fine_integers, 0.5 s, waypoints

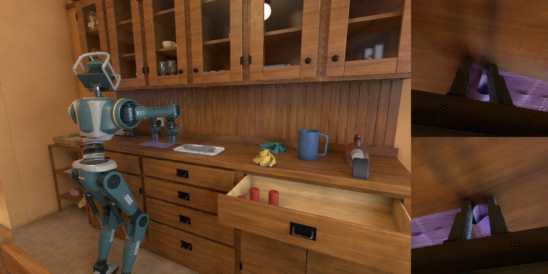R 560 -122 198, 0 0 -100, -15 -99 0, 23. L 582 80 198, 1 0 -100, -7 -100 0, 25. Base. Camera -851 -1266 599, 85 50 -20, 50 -87 -3
56015,-12199,19821,-31308,2357,-48,2285,58177,7975,19830,31383,-1152,162,2531,0,0,0

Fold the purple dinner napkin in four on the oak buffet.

56109,-11434,19422,-31332,2340,-53,989,58119,7158,19478,31413,-1163,62,1231,5,-3,0
